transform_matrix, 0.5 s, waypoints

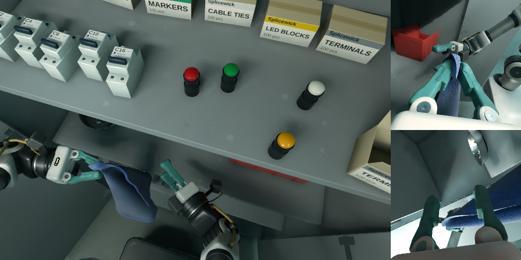R 410 9 906, 54 84 -8, -22 5 -97, 50. L 353 139 981, 16 -99 0, -99 -16 0, 2. Camera 279 -105 1504, 39 12 -91, 30 -95 0
right matrix: 0.813 -0.220 0.539 0.410 -0.543 0.048 0.838 0.009 -0.210 -0.974 -0.080 0.906; gripper: 0.050
left matrix: -0.004 -0.986 0.165 0.353 0.003 -0.165 -0.986 0.139 1.000 -0.004 0.003 0.981; gripper: 0.002

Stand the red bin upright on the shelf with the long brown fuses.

right matrix: 0.459 -0.287 0.841 0.463 -0.654 0.532 0.538 -0.086 -0.602 -0.797 0.057 0.925
left matrix: -0.001 -0.991 0.135 0.341 -0.002 -0.135 -0.991 0.140 1.000 -0.001 -0.001 0.981; gripper: 0.000
